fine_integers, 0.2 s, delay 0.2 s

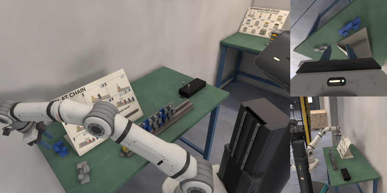R 613 -319 133, -32 -11 -94, 3 -99 10, 48. Base. Camera 298 369 782, -15 -80 -58, -97 23 -6
61322,-31859,13283,29929,121,-5003,4768,0,0,0

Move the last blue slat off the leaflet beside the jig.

65023,-35827,9612,28860,6746,-5851,4767,15,-5,5
